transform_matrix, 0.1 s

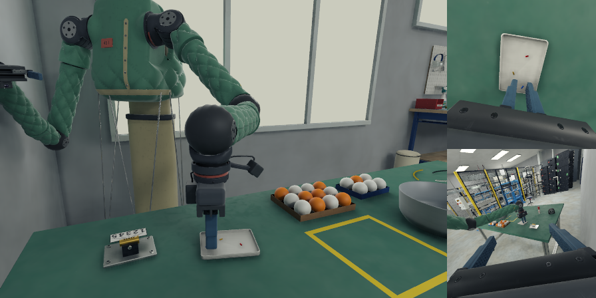R 596 -44 339, 35 93 -13, 93 -36 -5, 110. L 807 598 23, 0 0 -100, 97 23 0, 19. Camera 1213 698 295, -96 -18 -23, -19 98 0
right matrix: 0.090 0.933 0.349 0.596 0.107 -0.358 0.928 -0.044 0.990 -0.046 -0.132 0.339; gripper: 0.110
left matrix: -0.228 0.974 0.000 0.807 0.974 0.228 -0.002 0.598 -0.002 0.000 -1.000 0.023; gripper: 0.019

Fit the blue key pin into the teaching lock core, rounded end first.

right matrix: 0.089 0.933 0.350 0.596 0.106 -0.358 0.928 -0.044 0.990 -0.046 -0.130 0.339
left matrix: -0.101 0.995 -0.001 0.809 0.995 0.101 -0.002 0.598 -0.002 -0.002 -1.000 0.024
